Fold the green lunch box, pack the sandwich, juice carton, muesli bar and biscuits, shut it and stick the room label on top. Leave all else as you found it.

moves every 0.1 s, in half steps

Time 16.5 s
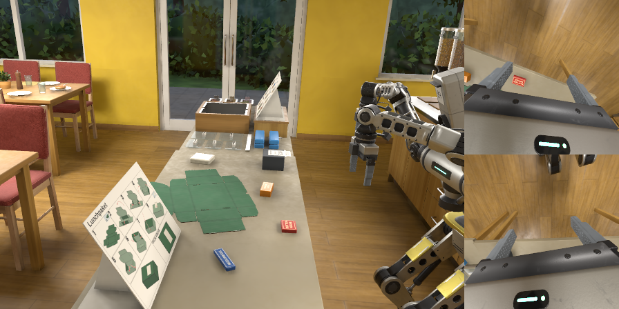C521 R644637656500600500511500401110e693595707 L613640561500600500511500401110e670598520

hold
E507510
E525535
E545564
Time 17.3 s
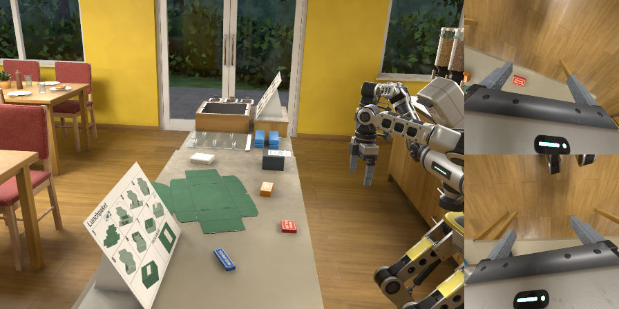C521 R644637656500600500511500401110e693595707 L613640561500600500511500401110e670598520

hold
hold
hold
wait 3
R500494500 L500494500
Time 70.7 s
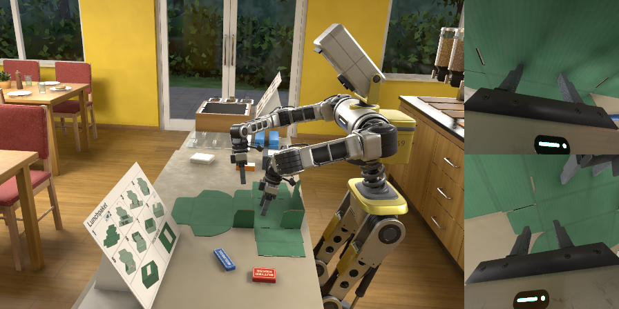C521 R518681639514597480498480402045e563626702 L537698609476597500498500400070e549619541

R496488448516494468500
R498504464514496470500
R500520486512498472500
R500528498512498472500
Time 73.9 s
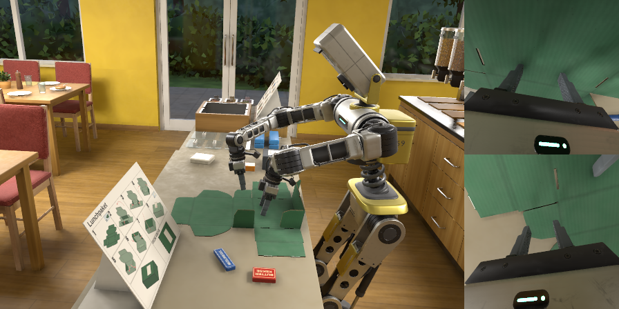C521 R519692650517598494498494400045e562626701 L537698609476597500498500400070e549619541

R502536530494502534500
R500536516498502520500
R498528502500500506500
R498516486
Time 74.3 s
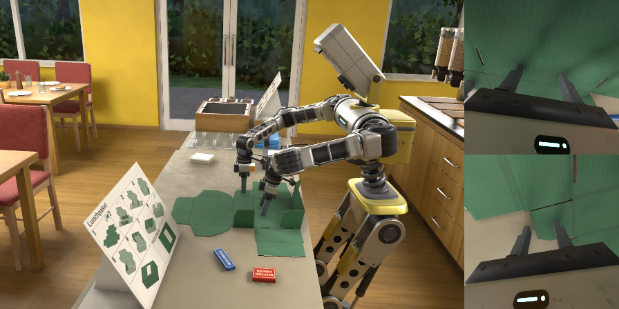C521 R519698654500600492498492400045e569628708 L537698609476597500498500400070e549619541

R498506478
R498506480
R500504488
R500496490
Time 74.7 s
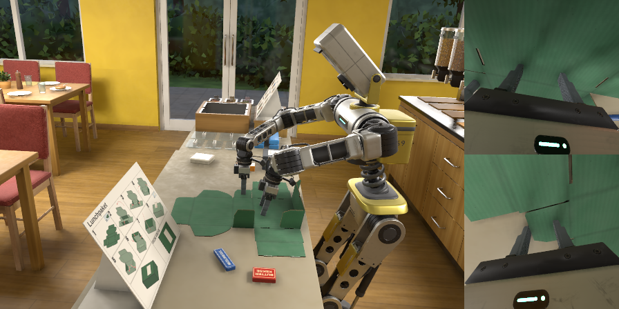C521 R519699652500600493498493400046e568628706 L537698609476597500498500400070e549619541

R500484488
R500472486
R500466482
R500464476
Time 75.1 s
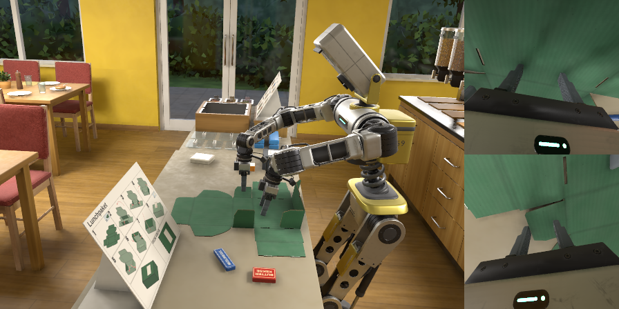C521 R519693651500600493498493400046e567626707 L537698609476597500498500400070e549619541

R498464470
R498464462
R498466454
R498472446e478490478
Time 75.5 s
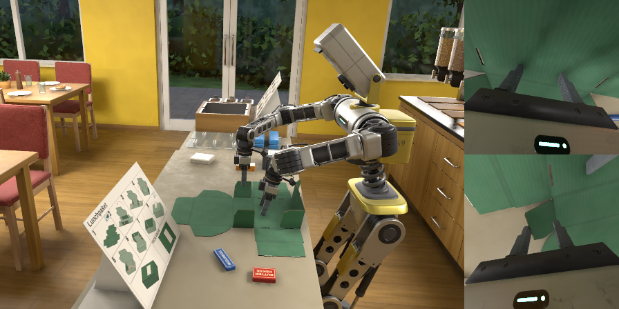C521 R519686647500600494497494400046e564624705 L537698609476597500499500400070e549619541

R498480448
R500490492488498500500
R502502546480498500500
R501526570476500500500
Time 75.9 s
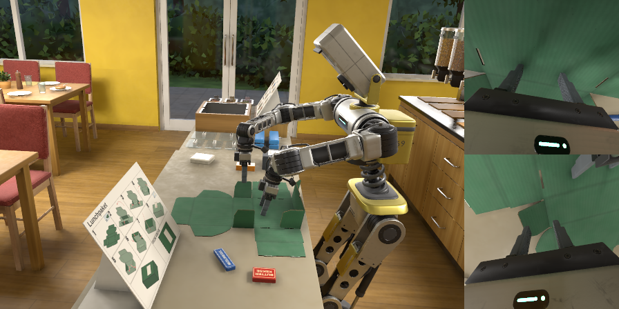C521 R519681646500599487498487401045e566622707 L537698609476597500499500400070e549619541

R499554560476500500500
R498572530484500500500
R498572502
R498536482
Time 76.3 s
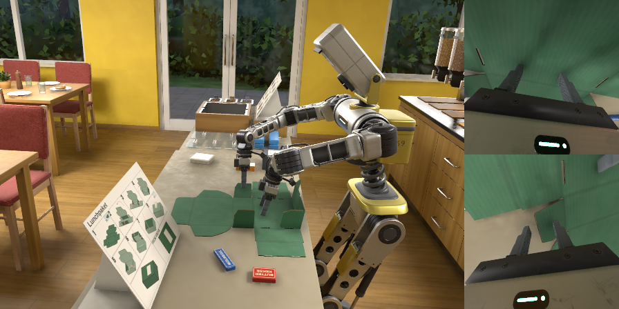C521 R519694653500597476498476403045e573628712 L537698609476597500499500400070e549619541

R498490470
R498462466500498494500
R498456466502498488500e468482478
R496460458504496482500
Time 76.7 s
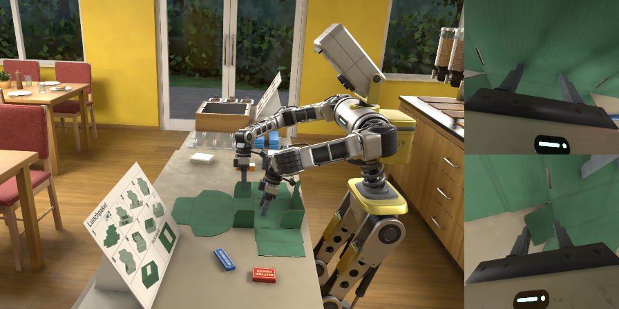C521 R519689646504597476498476403045e569626709 L537698609476597500499500400070e549619541

R496466452506494476500
R496476446510494470500
R496486446514494468500
R498504462516496470500
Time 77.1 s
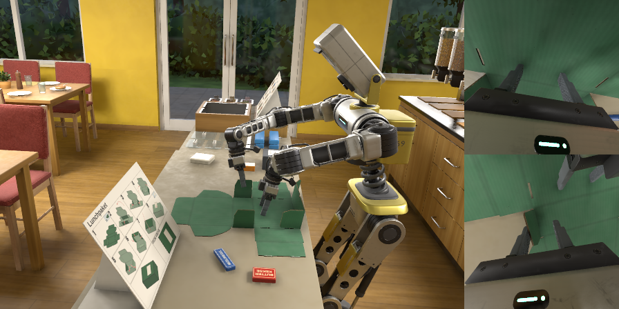C521 R519683635525595484498484401045e557625693 L537698609476597500499500400070e549619541

R500520484514498470500
R502528496510498470500
R500530496510498472500
R500530496512498472500
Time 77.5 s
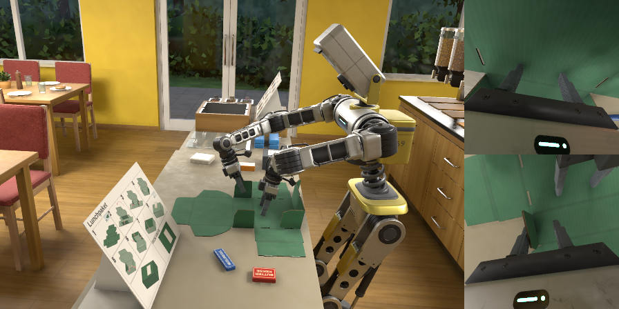C521 R519688633546588494497495400045e551626677 L537698609476597500499500400070e549619541

R500528496512498472500
R500518498506498482500
hold
hold
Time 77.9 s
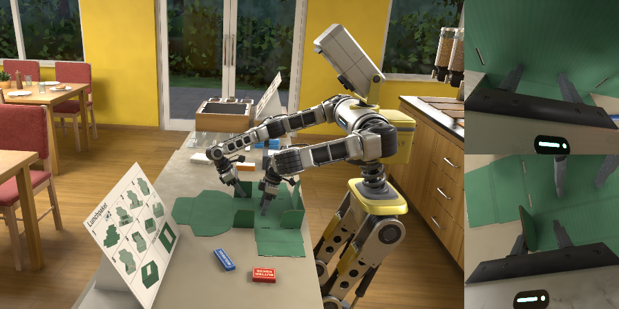C521 R519691632558581499498500400045e550627663 L537698609476597500499500400070e549619541

hold
R498502522500500500460
R500502540500500500460
R500502532500500500467
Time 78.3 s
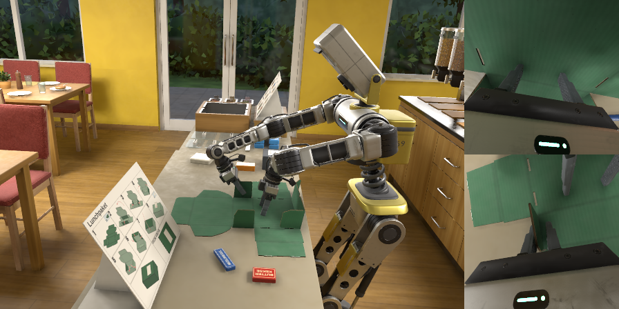C521 R519691637558582500498501400005e550628668 L537698609476597500499500400070e549619541

hold
hold
hold
hold
R502500504492500512500
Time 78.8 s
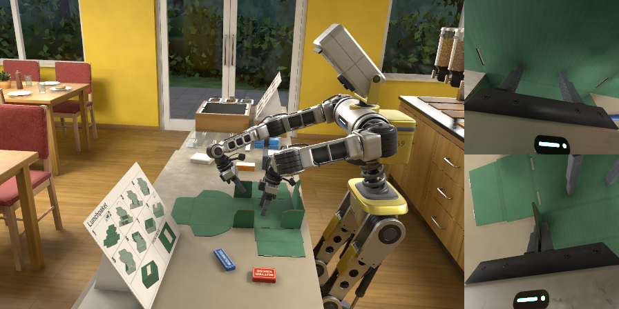C521 R519691638558582499498500400002e550628669 L537698609476597500498500400070e549619541

R506496506484498526500e519496596
R508496508478496534500
R508496508478496536500
R510496508476494538500
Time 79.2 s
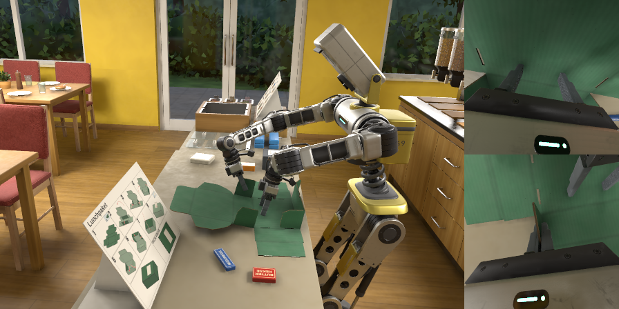C521 R521689639538591487502485401002e556627690 L537698609476597500498500400070e549619541

R510496508474490540500
R510498508474488540500
R510498508474486538500
R510498508476484538500
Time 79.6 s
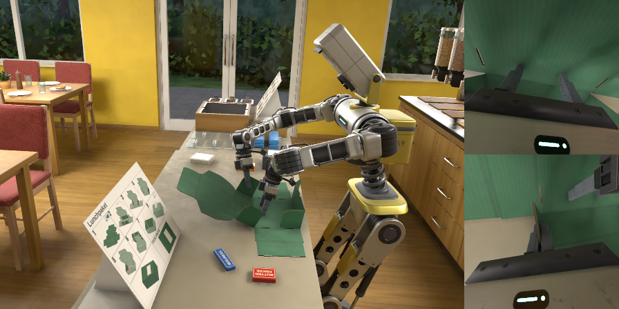C521 R524688641513594470517468407002e568628707 L537698609476597500498500400070e549619541

R510498508476484538500
R510500506478482536500
R510500506478480536500
R508500506480476536500e550490538
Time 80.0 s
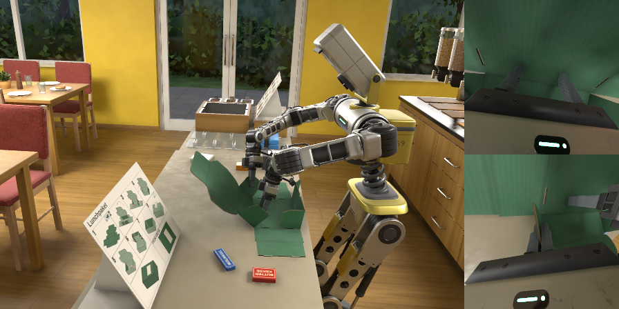C521 R527688642492588453540460417002e581628718 L537698609476597500498500400070e549619541

R508500506482476536500
R508500506482474536500
R508500506484474536500
R508500504488474536500
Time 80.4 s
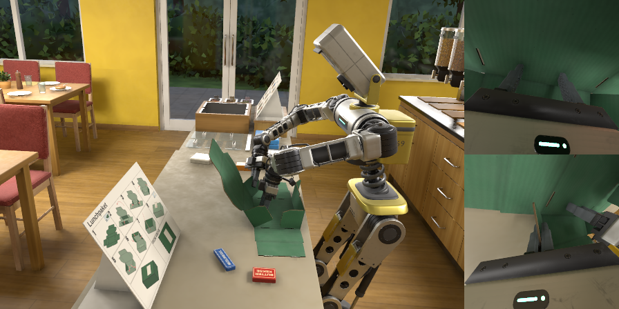C521 R529688644480577439564464433002e591627724 L537698609476597500498500400070e549619541

R508500504488472538500
R508502504490470538500
R508504502494472538500
R510506502496472540500 L500518498500500500500
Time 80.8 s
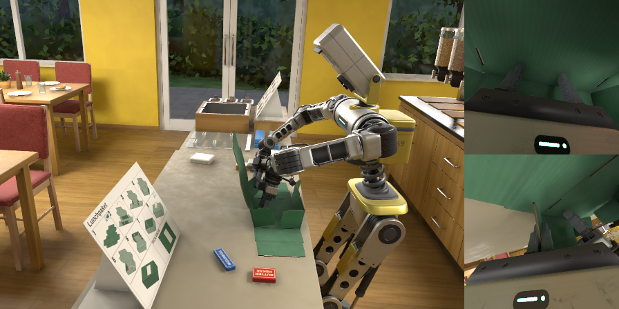C521 R530689645473565429584481450002e597628726 L537698609476597500498500400070e549619541

R510508502498472540500
R508510502500478530500
R506508500500488514500
hold
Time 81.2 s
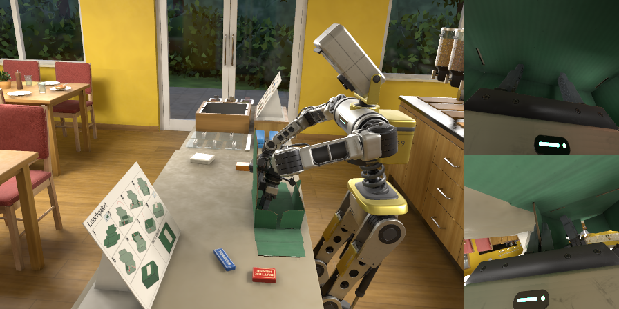C521 R531690645469557424593501463002e601630727 L537698609476597500498500400070e549619541

hold
L512478492500500494500e498482486
L522438482500500488500e496460474
R502506500 L526412474500500486500e496444460
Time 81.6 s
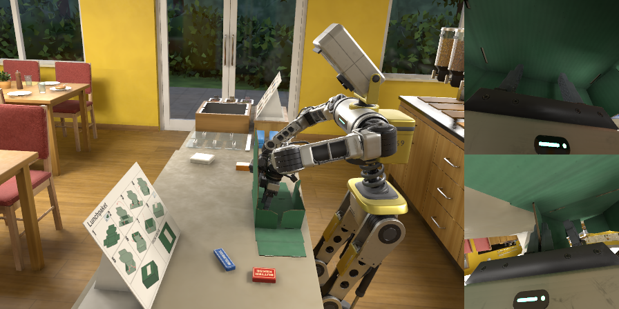C521 R531690645470557424593501463002e601630727 L539692607480598500498500400070e548615539

L530416460500500486500
L530426446500500486500
L531436434500500486500
L523456420500500488500
